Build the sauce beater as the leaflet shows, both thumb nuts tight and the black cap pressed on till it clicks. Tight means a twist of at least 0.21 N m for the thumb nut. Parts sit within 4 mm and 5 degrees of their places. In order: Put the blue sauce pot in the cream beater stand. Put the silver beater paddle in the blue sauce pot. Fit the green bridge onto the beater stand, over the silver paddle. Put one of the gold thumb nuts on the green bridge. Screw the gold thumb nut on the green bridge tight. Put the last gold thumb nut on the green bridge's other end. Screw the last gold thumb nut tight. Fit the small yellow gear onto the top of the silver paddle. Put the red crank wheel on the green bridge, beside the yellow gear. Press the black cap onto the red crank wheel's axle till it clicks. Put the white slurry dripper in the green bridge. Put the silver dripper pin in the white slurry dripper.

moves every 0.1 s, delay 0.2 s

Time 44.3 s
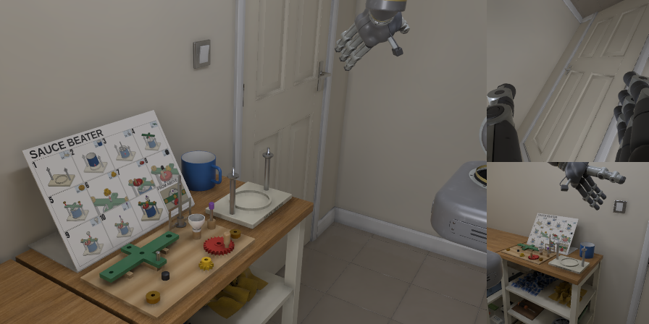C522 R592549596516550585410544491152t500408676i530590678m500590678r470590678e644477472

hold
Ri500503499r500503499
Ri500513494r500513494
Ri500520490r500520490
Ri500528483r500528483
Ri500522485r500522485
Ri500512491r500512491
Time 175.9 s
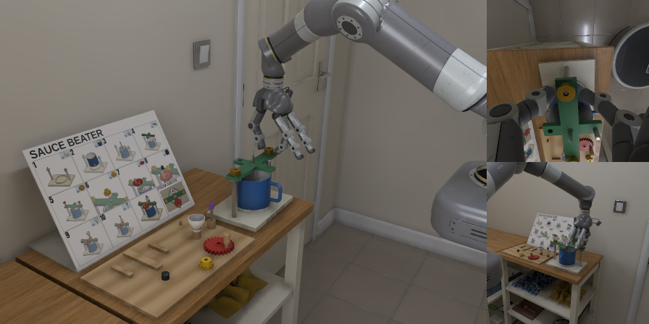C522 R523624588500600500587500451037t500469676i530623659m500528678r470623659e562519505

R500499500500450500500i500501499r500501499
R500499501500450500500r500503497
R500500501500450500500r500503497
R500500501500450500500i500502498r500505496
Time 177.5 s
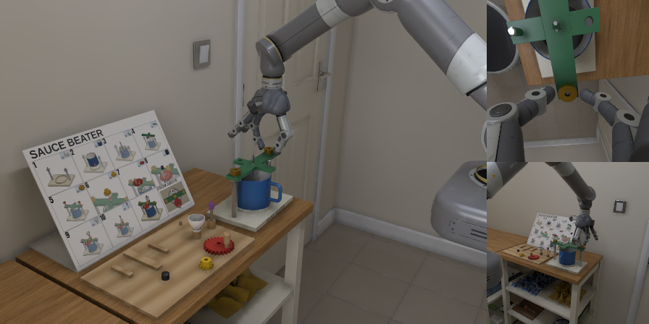C522 R522624589500600500414500550037t500469676i530623659m500528678r470625657e584509526

R500499499500452500500t500504500m500496500
R500500500500459500500t500504500m500496500
R500500500500467500500t500504500m500496500
R500501499500477500500t500504500m500496500
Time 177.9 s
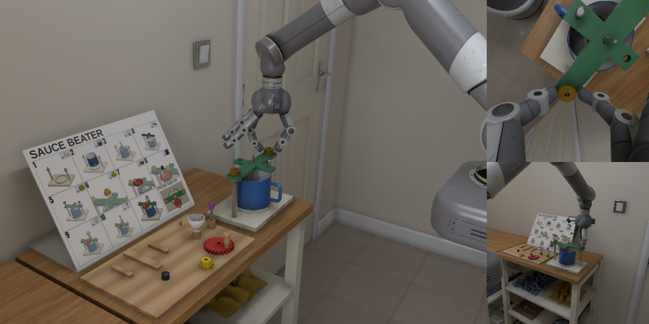C522 R522624589500600500402500480028t500473675i530622659m500524678r470625657e588509531

R500500499500487500500t500501500m500498499
R500500500500501500500t500506498i500500499m500491497r500495504
R500501501500514500500t500510496i500496503m500484494r500493506
R500501501500532500500t500512496i500493506m500482493r500493506
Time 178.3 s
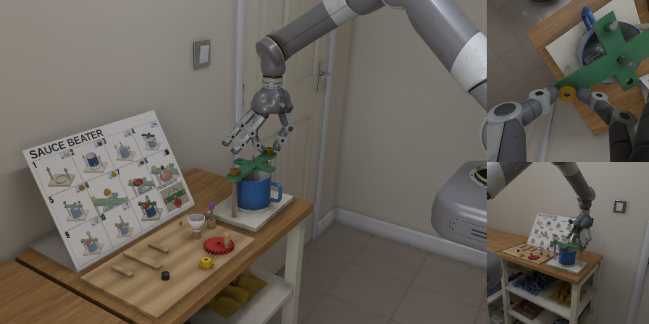C522 R522624588500600500409500459026t500474676i530622660m500523678r470625657e590509532

R500500501500547500500t500512496i500494505m500482493r500492506
R500500501500552500500i500495503r500492506
R501500501500554500500i500495503r500492506
R501500502500554500500i500497502r500492505
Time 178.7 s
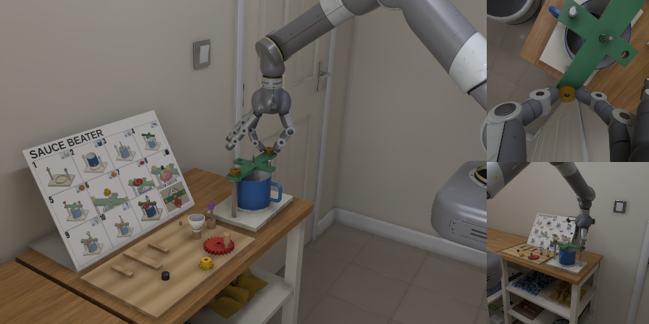C522 R522624588500600500403500523023t500476675i530612668m500521677r470615665e586509528

R501501502500554500500r500492505
R502501501500554500500i500503498r500492505
R503500501500553500500r500492505
R503500500500553500500r500493504
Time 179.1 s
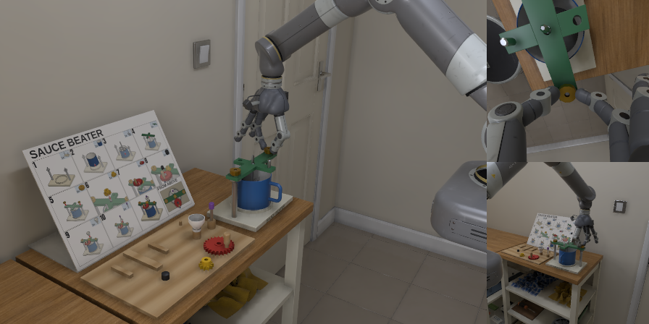C522 R522624589500600500453500588022t500476675i530605672m500522677r470605671e581510523

R503501500500554500500
R502502499500553500500t500508498m500487496
R501504498500553500500t500502500i500505496m500496500r500500499
R501504498500554500500t500501500i500507495m500496499r500502498
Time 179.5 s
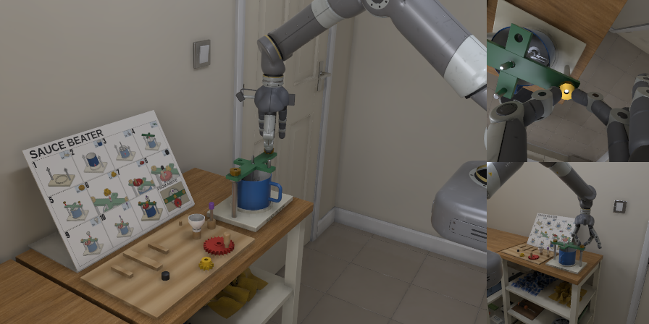C522 R523623589500600500523500597011t500480673i530605672m500515675r470599675e577510519

R500505498500554500500t500502500m500495499r500503498
R500505498499553500500t500503499m500494498
R500505498499553500500m500492498r500501500
R500505499500554499500t500504499i500504497m500491497r500499501e482514485
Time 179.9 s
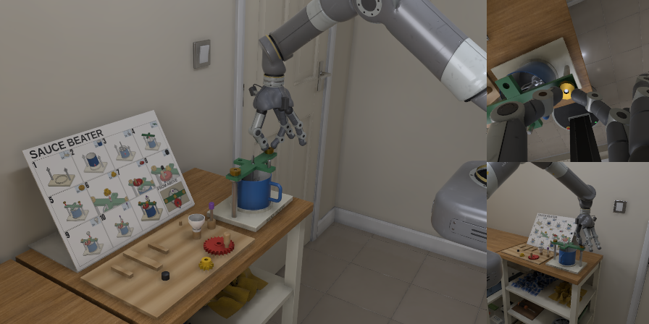C522 R523623589499600500592501539011t500480674i530607671m500515675r470601673e571513512

R500505499500553499500t500505498i500503498m500490496r500497501e481515485
R499505499500553500500m500490496r500496502
R499505499499551500500t500505498i500502498r500496502
R499505499499540500500
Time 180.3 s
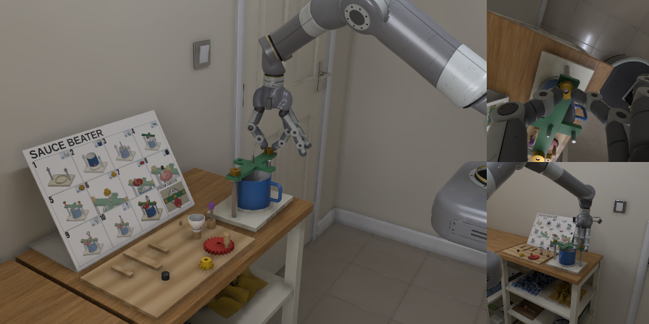C522 R523623588499600501591501458009t500482673i530606671m500514675r470598674e564518505

R499505500500527499500i500503498r500498501
R499505500500514499500t500499501i500503498m500496498r500506497
R500505500500505500500t500491502i500512491m500507501r500517490
Rt500486504i500518486m500514503
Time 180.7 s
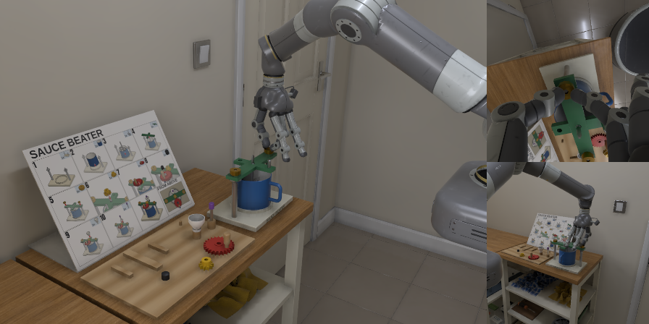C522 R523623588500600501563501422008t500483672i530605672m500514675r470597675e560522502

Rt500484504i500518486m500516503r500516489
Rt500482505r500514490
Rt500483504i500508494m500504501r500511492
Rt500491502i500507494r500507494
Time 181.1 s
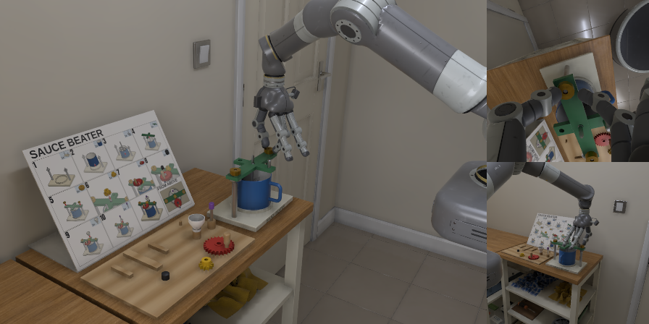C522 R523624588500600501562501422034t500471675i530618663m500528678r470618663e560522502

R500499499t500501500i500505496
R500499499i500503497
Rt500505499r500504496
Rr500505496
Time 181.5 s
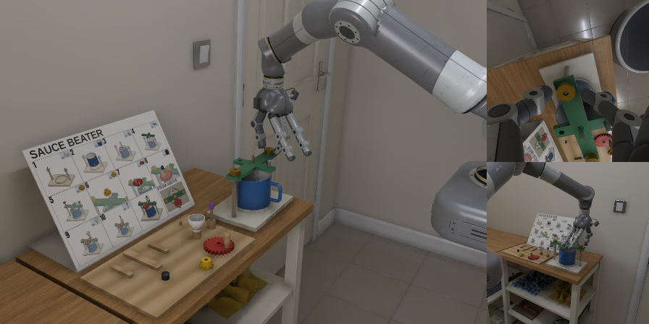C522 R523624588500600501563501422040t500466677i530624658m500529678r470621661e560522502

hold
hold
R500500500500493500500r500501499
R500500500500483500500
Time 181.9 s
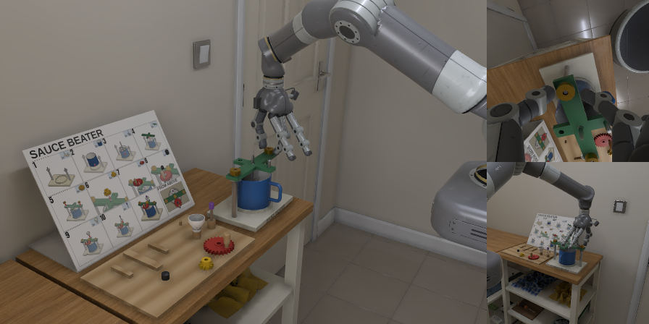C522 R523624588500600501563501422038t500468676i530625657m500529678r470624657e560522502

R501500501500468500500
R501500501500454500500
R501500501500449500500
R500500500500449499500
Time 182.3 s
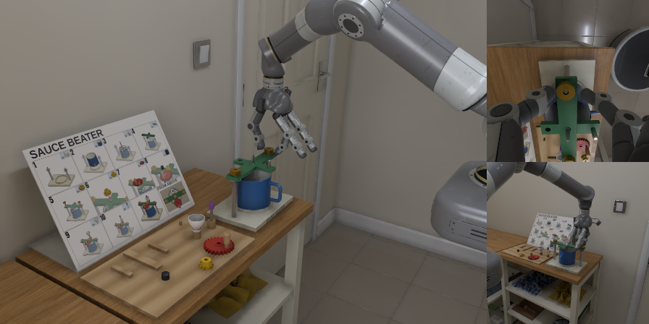C522 R523624588500600500592501460038t500468676i530625657m500529678r470625657e564518505

R500499500500449500500
R500500501500449500500
R500500501500449500500
R500500500500449500500
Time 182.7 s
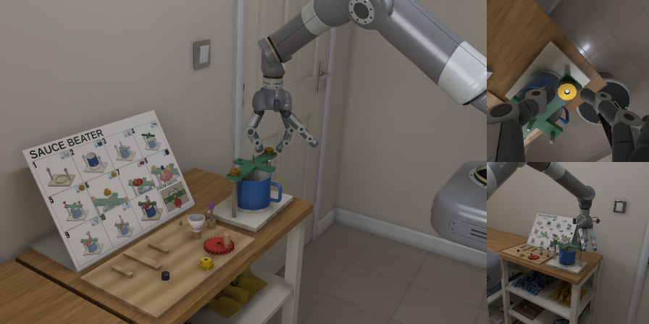C522 R523624588500600500596500528038t500468676i530625657m500529678r470625657e568514510

R499499500500449500500
R500500500500449500500
R500500501500449500500
R500500500499449500500
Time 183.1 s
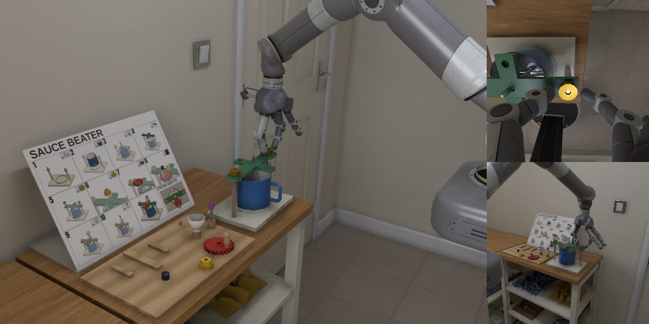C522 R523624589500600501537499593038t500468676i530625657m500529678r470625657e575511517

R499500500500448500500
R499500500500449500500
R500499499500449499500
R500499500500449500500
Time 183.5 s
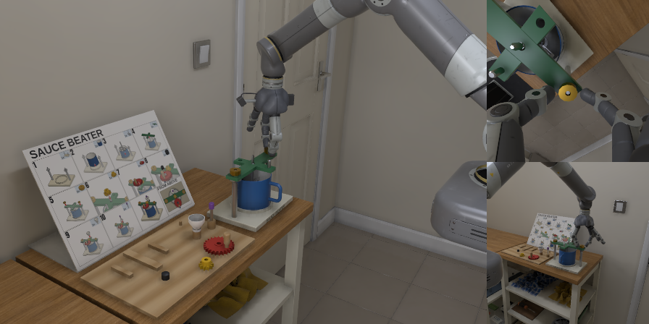C522 R522624589500600500459500591038t500468676i530625657m500529678r470625657e580509522

R499500500500449500500
R500500499500449500500t500505500m500495500
R500500499500449500500m500494500
R500500499500450500500t500505500m500494500
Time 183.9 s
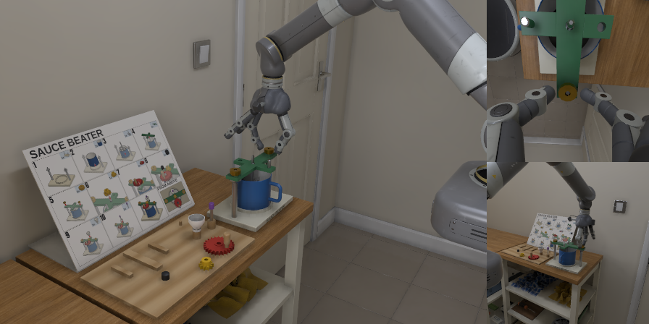C522 R522624589500600501410500543037t500469676i530625657m500529678r470625657e584509526

R500501499500457499500t500505500m500494500
R500501500500467499500t500505500m500494500
R500500500500478500500t500501500m500498500
R500500500500488500500t500511496i500497503m500483493r500497502
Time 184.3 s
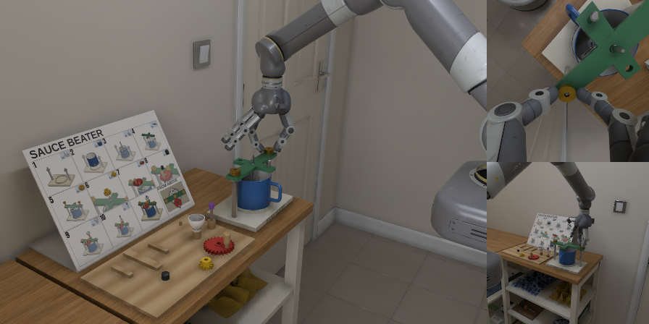C522 R522624588500600501405500469025t500474676i530625657m500522679r470625657e589509531

R500500500500500500500t500522490i500493506m500467483r500494505
R500500500500513500500t500530486i500493506m500456475r500493506
R500500501500530500500i500492506m500458476r500492506
R501503502499543500500t500523490i500492506m500466481r500492506
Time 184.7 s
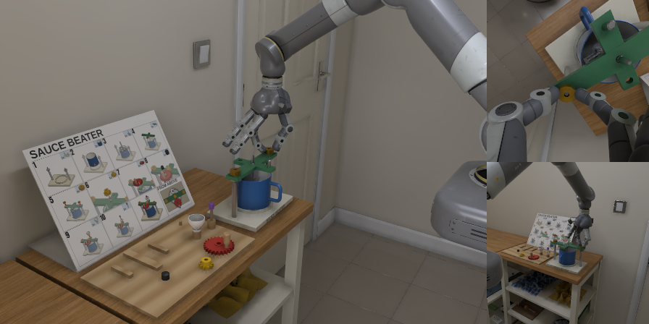C522 R522623588500600501406500467012t500480674i530619662m500515675r470620661e589508531

R502504502499549500500i500492506m500466481r500492506
R503504502500550500500t500520491i500492505m500465480r500492505
R503504501500549500500t500521490i500492505m500464479r500492505
R504504501500549499500i500492505r500492505
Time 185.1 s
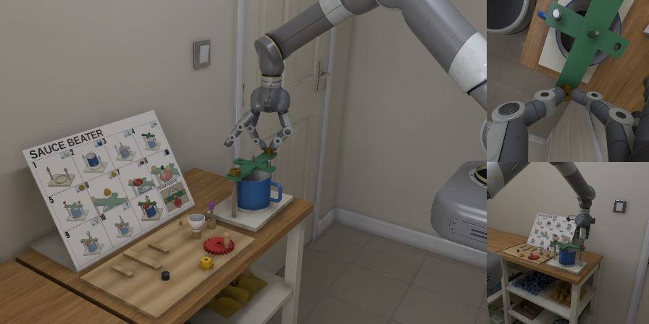C522 R521623588499600500406499535008t500483673i530610668m500514676r470610668e585509527

R504504500500550499500i500492505r500492505
R504504499500550499500i500493504r500492504
R505504499500550499500
R505504498499550499500
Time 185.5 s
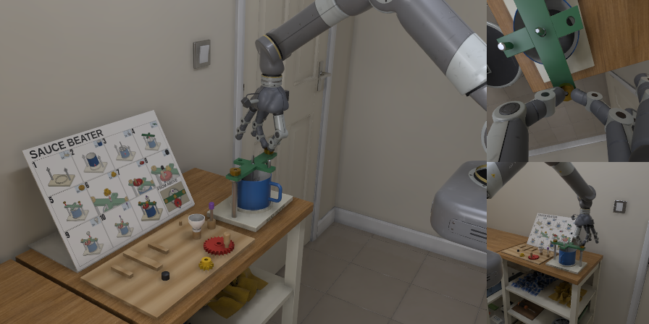C522 R521623589499600501456499590008t500484673i530601674m500515676r470600674e581509523

R505504498499549499500i500498501r500496501
R504504497499549499500
R504504496499550499500
R504504495499550499500
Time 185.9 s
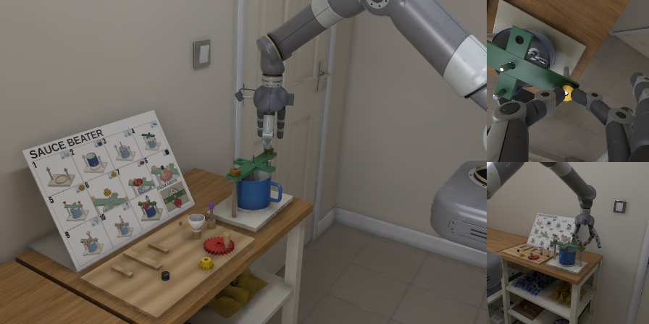C522 R522623590499600501529500596008t500484673i530598675m500515676r470595676e576510518

R503504495499549499500
R503504495499548499500
R502504494499545499500
R501504494498541500500e486510488
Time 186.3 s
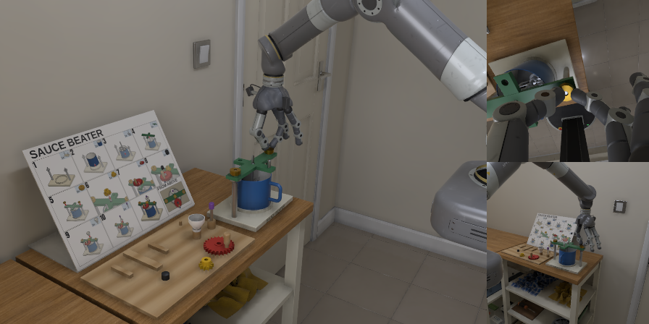C522 R523623590499600501587500550008t500484673i530598675m500514676r470594676e571512513

R500504494498535500500e487509490
R499504494499529499500
R499504495499518499500
hold
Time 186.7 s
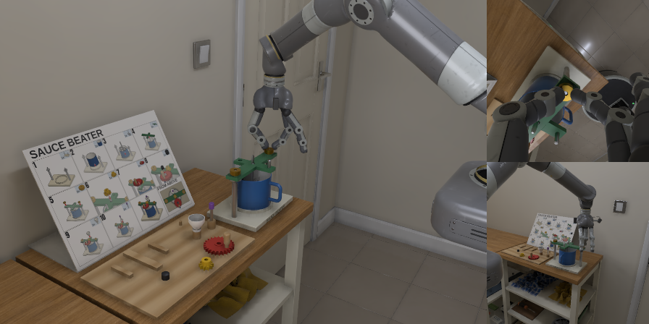C522 R523623590500600501600500498007t500483673i530598675m500514676r470594676e567515508

hold
R498505496499512500500
R498505495499524500500
R498505495499528500500
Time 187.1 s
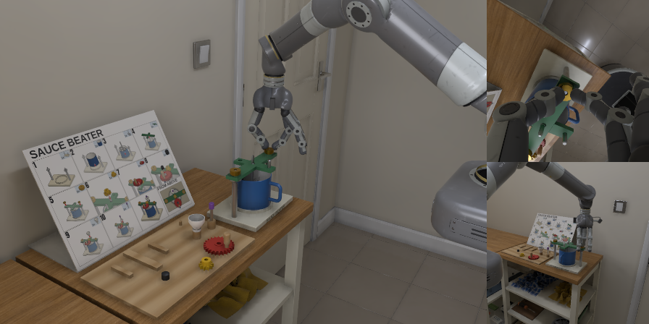C522 R523623589500600501599500486007t500483673i530598675m500514676r470594676e566516508

R498505497499526500500
R498505497499516501500
hold
R497505498499502500500
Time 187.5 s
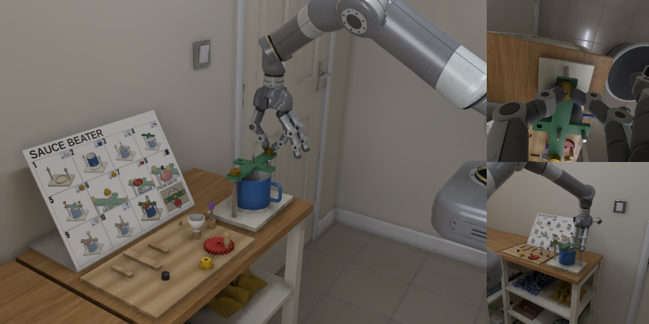C522 R524623589500600501590500456006t500483673i530598675m500513675r470594676e563518505

hold
hold
R498505498499513500500
R497505498499525500500
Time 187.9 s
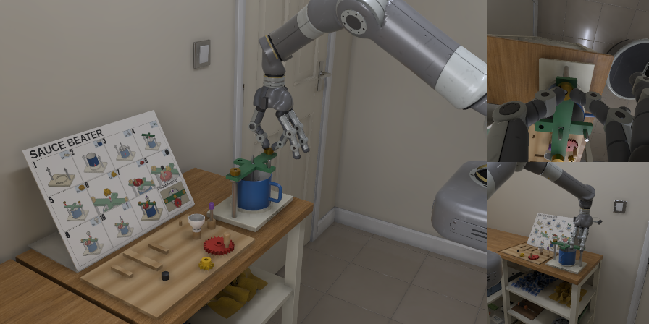C522 R524623589500600501589500454006t500483673i530598675m500513675r470594676e563518505

R497505498500528500500
R498505498500527500500
R498505499500518500500
hold
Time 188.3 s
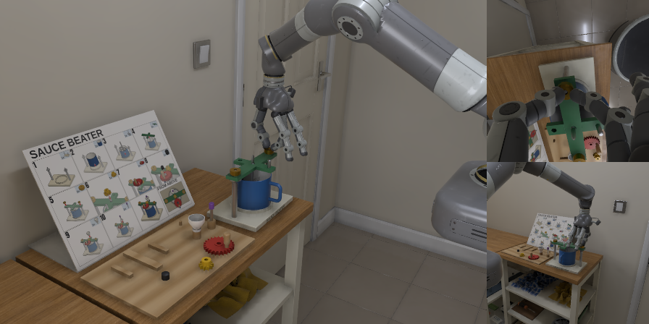C522 R523623588500600501567500426007t500483673i530598675m500513675r470594676e560521502

hold
R498503499t500520490m500466480r500501500
R498501499t500513494i500506496m500476487r500508497
R498500499t500497500i500518488m500498498r500519490
Rt500486502i500519488m500515502r500523487
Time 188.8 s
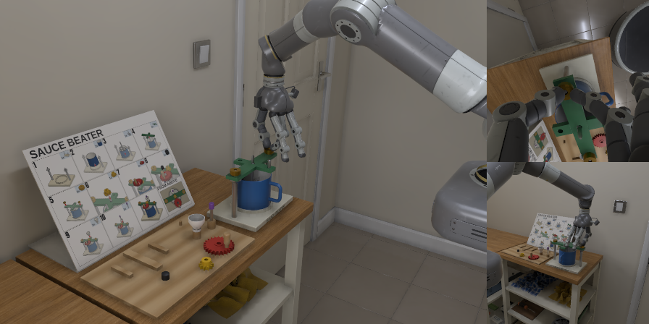C522 R523623588500600501564500423007t500483673i530598675m500513675r470595676e560521502

Rt500484503i500516489m500518503r500519487
Rt500482503i500511491m500518503r500514489
Rt500491501i500508493m500508501
Rt500497500m500502500
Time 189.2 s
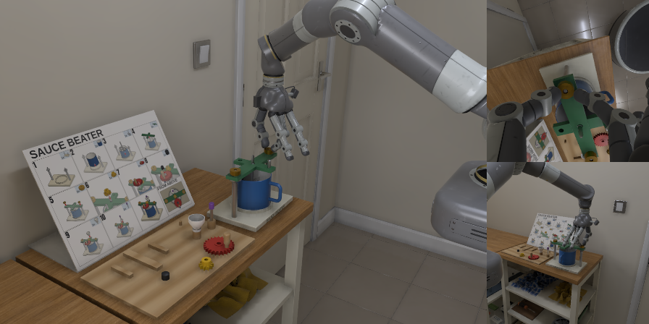C522 R523623588500600501562500422031t500472675i530618663m500526678r470618662e560522502

R500500501t500501500i500503498
R500501501
hold
hold
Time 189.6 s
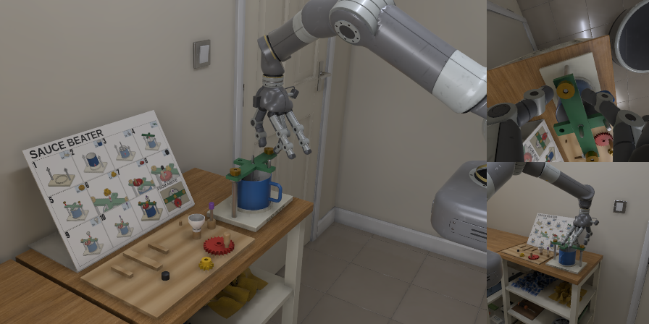C522 R523623588500600501562500422041t500467676i530625657m500531678r470624657e560522502

hold
R500502500500492500500t500501500m500497500
R500504500500482500500t500506499i500496504m500490498r500496503
R501503501500468500500t500502499i500499500m500496499r500500501
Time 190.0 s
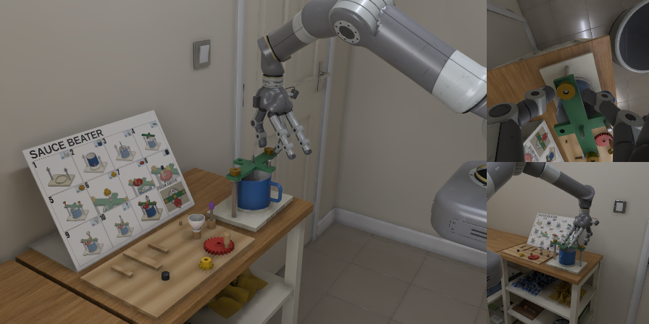C522 R523623588500600501566500425039t500468676i530625657m500530678r470624657e560522502

R501501501500455500500t500500501i500501499m500501500r500501499
R501500501499449500500t500498501
R500499501499448500500
R500500501500448500500
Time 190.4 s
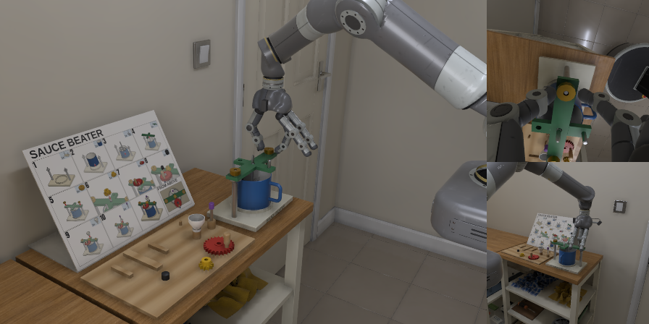C522 R523624588500600500598500478035t500469676i530625657m500527677r470624657e565517507

R500500500500448500500
R500499500500449500500
R500499501500449500500
R500500501500448500500
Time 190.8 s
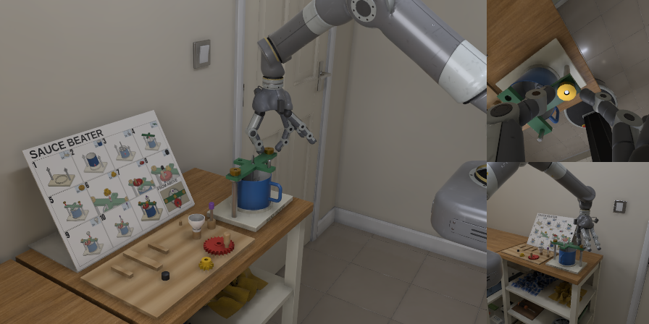C522 R523624589500600500588500548036t500469676i530625656m500528678r470624657e569514512

R499500500500448500500t500505500m500497501
R499500500499449500500m500496501
R500500500499451500500t500505500m500496500
R500500500500457500500t500505500m500494500
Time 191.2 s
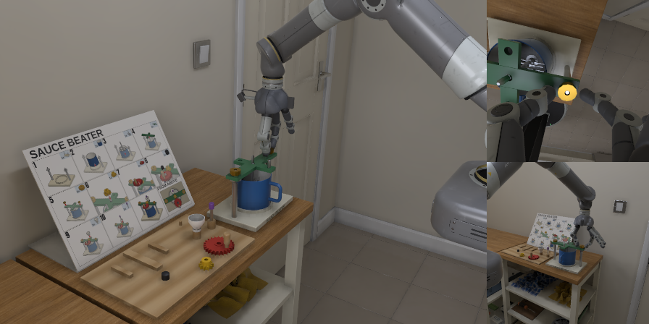C522 R523624589500600501526499597034t500471676i530625656m500527678r470624657e575511517

R500500500500466500500t500505500m500494500
R499500500500478500500t500501500m500495500
R500500500500488500500t500506498i500498502m500490497r500499501
R500500500500500500500t500518493i500493506m500474488r500495504
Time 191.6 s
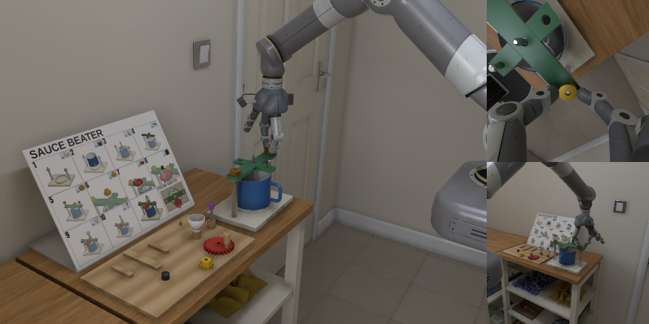C522 R522624589500600500464500593026t500474676i530625656m500524679r470624657e580510522

R500500500500512500500t500528487i500493506m500459478r500493506
R500500500500518500500t500530486i500492506m500456475r500492506
R500500500500520501500t500530486i500492506r500492506
R499503499499527501500t500526488i500492506m500466482r500492506
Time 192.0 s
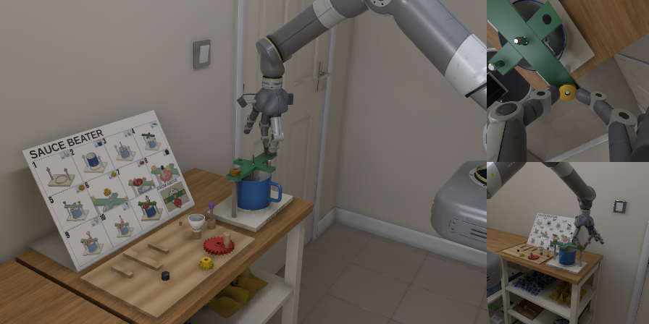C522 R523624589501600500472500596021t500476675i530619662m500520677r470619661e580510522

R499505498499534500500t500520491i500492505m500466481r500492505
R499505498500535499500t500520490i500492505m500466480r500492505
R499505498500531500500t500521490i500492505m500465480r500492505
R497506499500519500500i500492505r500492505
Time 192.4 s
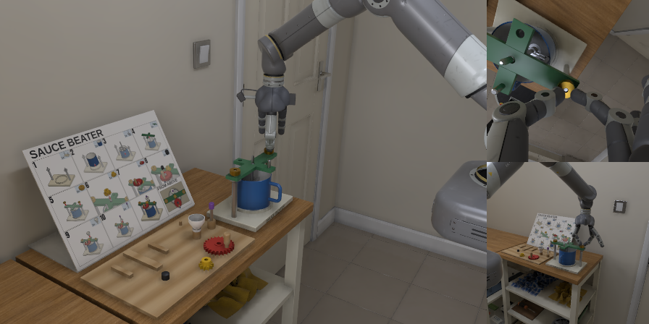C522 R523623589500600500514500599007t500484673i530609669m500514675r470609668e578510520

Ri500492505r500492504
Ri500494503r500491504
R496505500
hold
